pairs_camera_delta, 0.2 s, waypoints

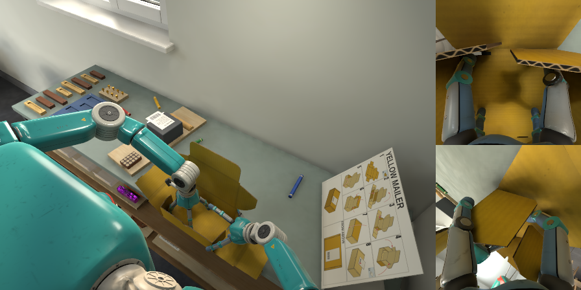R 19 281 918, -61 10 79, -60 59 -54, 126, tips 0 -75 122, 44 0 123, 0 91 112, -98 0 106. L -107 242 995, -3 69 72, -17 -71 68, 126, tips 0 73 123, 73 0 123, 0 -73 123, -73 0 123. Base. Camera 1699, 3 -69 -72

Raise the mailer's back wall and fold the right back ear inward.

R: position x=-4 y=+2 z=+5 rotation rx=-0.5 ry=-0.2 rz=+0.2 thumb thumb_x=+0 thumb_y=+4 thumb_z=+2 index index_x=+9 index_y=+0 index_z=+0 middle middle_x=+0 middle_y=-4 middle_z=+2 ring ring_x=-1 ring_y=+0 ring_z=-1 | L: position x=+1 y=-28 z=-29 rotation rx=+0.8 ry=+0.0 rz=-0.7 grip=-20 thumb thumb_x=+0 thumb_y=-13 thumb_z=+0 index index_x=-14 index_y=+0 index_z=+0 middle middle_x=+0 middle_y=+14 middle_z=+0 ring ring_x=+14 ring_y=+0 ring_z=+0 | base forward=+0 left=+0 turn_left=+0.0
